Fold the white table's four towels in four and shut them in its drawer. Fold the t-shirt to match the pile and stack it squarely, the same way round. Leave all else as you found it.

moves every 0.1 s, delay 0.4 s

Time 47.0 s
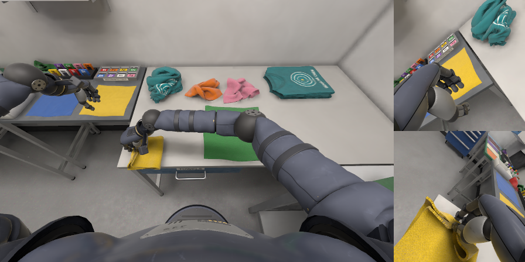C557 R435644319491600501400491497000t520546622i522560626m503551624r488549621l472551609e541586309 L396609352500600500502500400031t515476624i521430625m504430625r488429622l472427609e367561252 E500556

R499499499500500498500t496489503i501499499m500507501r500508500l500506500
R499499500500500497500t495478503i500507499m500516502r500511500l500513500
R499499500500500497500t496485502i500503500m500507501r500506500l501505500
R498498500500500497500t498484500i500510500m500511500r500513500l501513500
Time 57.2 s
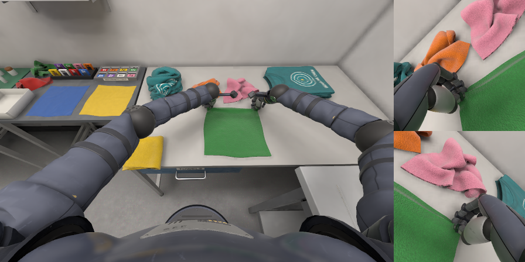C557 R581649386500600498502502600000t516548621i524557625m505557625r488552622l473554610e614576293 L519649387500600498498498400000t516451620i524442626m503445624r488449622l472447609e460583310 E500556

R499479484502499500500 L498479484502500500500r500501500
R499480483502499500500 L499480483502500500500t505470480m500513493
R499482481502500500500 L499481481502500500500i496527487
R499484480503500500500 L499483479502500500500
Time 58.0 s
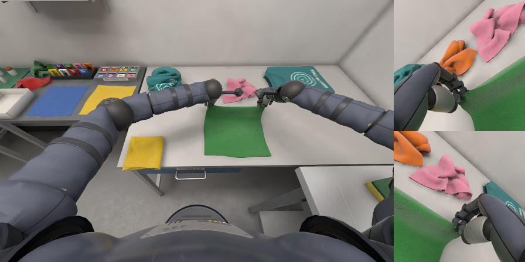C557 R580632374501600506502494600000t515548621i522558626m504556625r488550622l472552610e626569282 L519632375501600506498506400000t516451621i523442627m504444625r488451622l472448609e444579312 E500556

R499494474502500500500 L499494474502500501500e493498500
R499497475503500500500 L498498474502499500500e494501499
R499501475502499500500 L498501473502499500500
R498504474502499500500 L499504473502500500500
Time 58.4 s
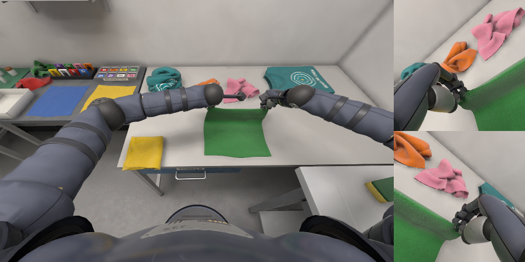C557 R580626364501599510501490599000t515548621i522558626m504556625r488550622l472552610e631566274 L518626365501599510499510401000t516451621i523442627m504444625r488451622l473449610e439579312 E500556

R498506474502500500500 L499507474502500500500
R499508474502500500500 L498508475503500500500
R499510476503500500500 L498509476503500500500
R498511478503500500500 L498511477502500501500e501508497
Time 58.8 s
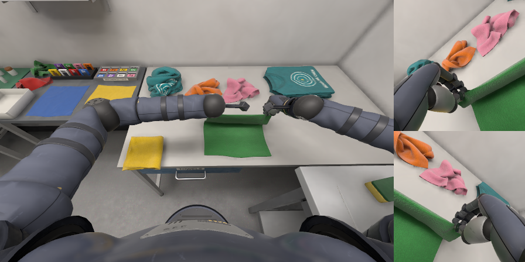C557 R579625353501599514501486599000t515548621i522558626m504556625r488550622l472552610e636564266 L518625354501599514499514401000t516451620i523442627m504444625r488451622l473449609e436580311 E500556

R499515479502500500500 L499515479502500501500e502508497
R499518481502500500500 L499518480502500500500e502511495
R499520482503500500500 L499520482503500500500e502513494
R499520483503500500500 L499521483503500500500e502513494
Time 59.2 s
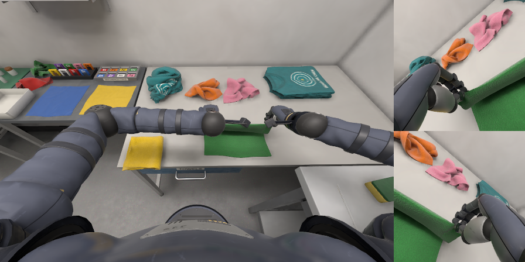C557 R579629341501598519501481598000t515548621i522558626m504556625r488550622l472552610e639564257 L517629341501598519499519402000t516451620i523442627m504444625r488451622l473449609e435585309 E500556

R499521484502499500500 L499521484502499500500
R499521487502499500500t506531480 L499521486502499500500
R499518491502500500500 L499518491502500500500
R499513494 L499513494
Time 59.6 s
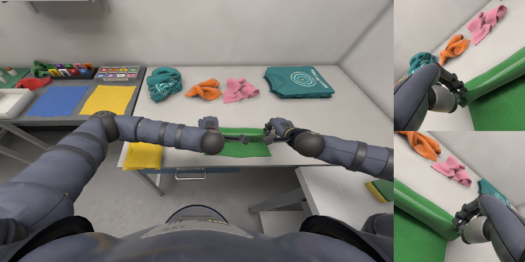C557 R579635334501598522501478597000t515548621i522558626m504556625r488550622l472552610e639564254 L517635334500598522499522402000t516451620i523443627m504444625r488451622l473449609e436589307 E500556

R500507497 L499507497501500500500
hold
hold
hold
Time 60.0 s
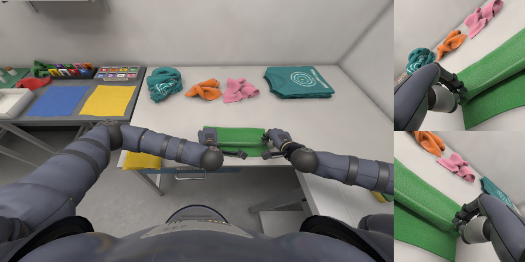C557 R578644328500597525500475597000t515548621i522558626m504556625r488550622l472552610e639567253 L517644328500597525500525403000t516451620i523443627m504444625r488451622l473449609e437594305 E500556

hold
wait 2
R500500501
hold
hold
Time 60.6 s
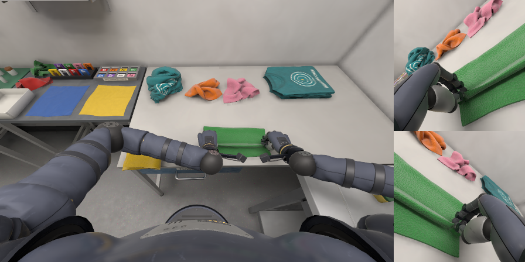C557 R578646327500597526500474597000t515548621i522558626m504556625r488550622l472552610e639568253 L517646327500596526500526404000t516451620i523443626m504444625r488451622l473449609e437595304 E500556

hold
L500500500
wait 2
R500499501499500500500t505528483i497477489m501488494 L500499500498500500500t505473483i496524488m501513494l500499500
R500498502496500500500t503513494i498486494m501494497r500504500l500504500 L500498501495500500500t502488494i497514493m500507497r499496500l499495500
R501498503494500500500t500494501i498497498m500500499r500507500l499507500 L499498501493500500500t500507502i498503498m500500499r500492500l498491501
R500497502492500500500t500486503i499502499m500503500r500508500l500509500 L499497502492500500500t499514504i498499499m500498500r500492500l500491500
R500497502491500500500t500482504i498504500m500506500r500509500l500506499 L499497502492500500500t500520505i498496499m501494500r500491500e498493504
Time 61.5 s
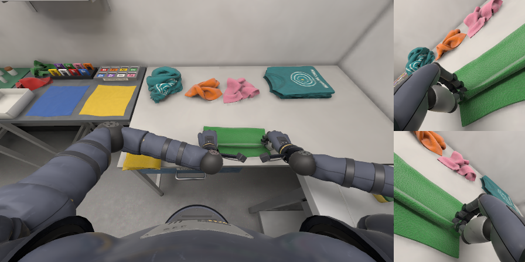C557 R578646327500597526500474597000t515548621i522558626m504556625r488550622l472552610e639568253 L517646327500596526500526404000t516451620i523443627m504444625r488451622l473449609e437595304 E500556

R500497501491500500500t500485503i499504500m500505500r500505500l501505500e499494508 L500497501492500500500t500517504i498498499m501496500l501495499
R500497499492500500500t500486501i500511500m500511500r500510500l500511500 L500497499491500501500t500516501i499489500m500489500r500488500l500492500
R499496497492500500500t500497500i500503500m500503500r500504500l500505500 L500496497492500500500t500502500i500497500m500498500r500496500l500495500
R499497496493500501500t500493499i500509500m500509500r500511500l500510500 L500497496494500500500t500507499i501491500m500491500r500490500l500490500
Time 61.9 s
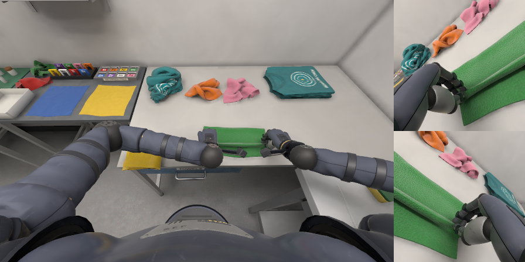C557 R579645328501598517500483598000t515543622i521558625m504557625r488556622l472558610e639567254 L517645327500599517500517401000t515456622i522441626m504442625r488444622l472441610e436595304 E500556

R499498496495500501500t500495500i500506500m500506500l500508500 L500498496495500500500i501493500m500493500r500493500l500491500
Rl500507500
Rt500497500 Lt500503500i500497500
Ri500501500
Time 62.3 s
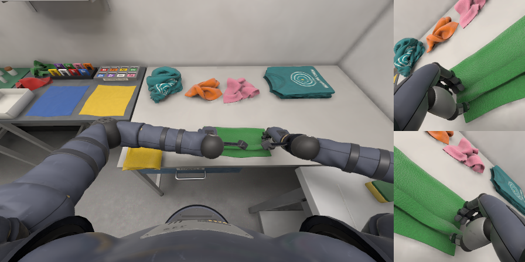C557 R579644327501600504500496600026t515526625i521567625m504567625r488566622l472568609e639565256 L517644327500600504500504400026t515475625i520434625m504434625r487434622l472434609e436592305 E500556

hold
hold
hold
R500494499 L500494499
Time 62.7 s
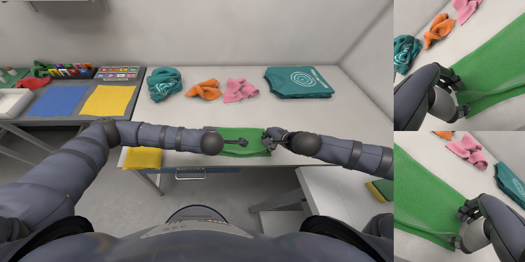C557 R578643326500600500500500600037t515521625i521572625m504573625r488573622l472575609e639564256 L517643326500600500500500400037t515479624i521427625m504427625r487427622l472425609e435592305 E500556

R500488498 L500489498500501500500
R500486498 L500486497
R500487498 L499487497500501500500
R500487497 L500487498500501500500
R500488497 L500488498500501500500
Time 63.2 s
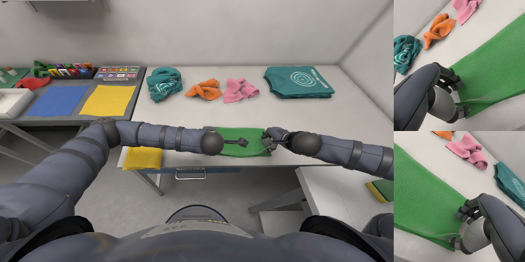C557 R578642326500600500500500600037t515521624i521573625m504573625r488573622l472575609e639564256 L517642325500600500500500400038t515480625i521427625m504427625r487427622l472425609e435592305 E500556

R500492499 L500492498
hold
hold
L500500501
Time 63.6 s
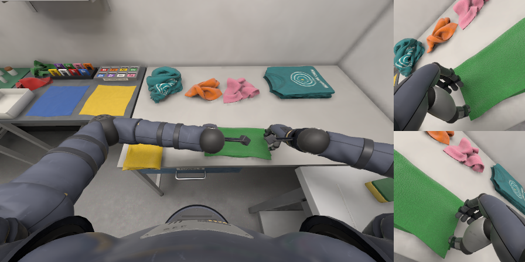C557 R579636325500600500500500600037t515521624i521573625m504573625r488573622l472575609e640561254 L517637324500600500498500400038t515480625i521427625m504427625r487427622l472425609e435590307 E500556

hold
hold
R501497500 L500500501500505500500
R503494502 L499500502501509500500t500499500m500501500
